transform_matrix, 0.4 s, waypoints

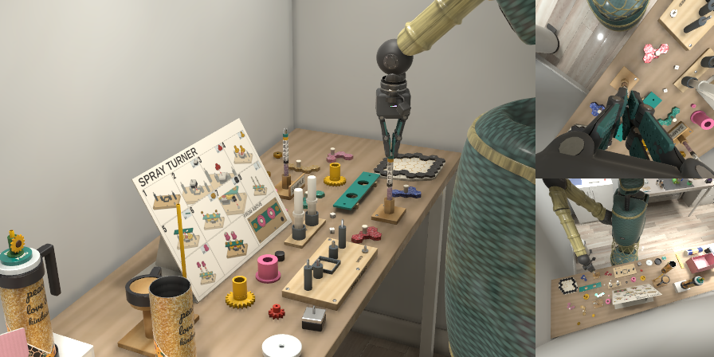R 635 -188 196, 0 0 -100, 62 79 0, 6. Base. Camera -673 1050 926, 76 -50 -41, -56 -83 -3
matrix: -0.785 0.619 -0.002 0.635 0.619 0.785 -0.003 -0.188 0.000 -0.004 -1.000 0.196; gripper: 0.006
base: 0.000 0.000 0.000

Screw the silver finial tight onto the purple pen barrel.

matrix: -0.792 0.611 -0.002 0.635 0.611 0.792 -0.004 -0.188 -0.001 -0.004 -1.000 0.196; gripper: 0.030
